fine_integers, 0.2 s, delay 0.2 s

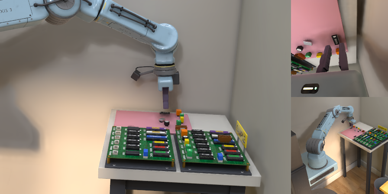R 718 302 38, 10 0 -100, 3 100 1, 21. Camera 630 -1143 416, 2 97 -24, 100 0 6
71811,30206,3761,387,30424,66,2101

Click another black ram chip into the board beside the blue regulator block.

71732,30252,2484,407,30414,75,2101
